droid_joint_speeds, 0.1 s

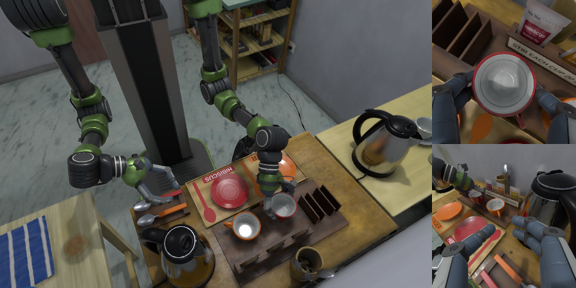R joints 1 -4 118 71 -100 41, 504 -36 199, 60 64 -47, 73 -68 0, 26, tips 0 -22 146, 12 21 146, -12 21 146. L joints 10 3 103 29 -67 101, 605 287 72, 41 26 -87, 55 -84 0, 75, tips 0 47 145, 12 -47 147, -12 -44 147. Torso joints 576. Base. Camera 871 -9 865, -58 18 -80, 33 94 -3

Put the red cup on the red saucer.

[0.00, 0.00, 0.00, 0.00, 0.00, 0.00, 0.79, 0.000, 0.000, 0.000, 0.000, 0.000, 0.000, 0.000, 0.000, 0.000, 0.00, 0.01, 0.01, 0.00, -0.02, 0.01, 0.52, 0.000, 0.000, 0.000, 0.000, 0.000, 0.000, 0.000, 0.000, 0.000, 0.000, 0.000, 0.000, 0.00]
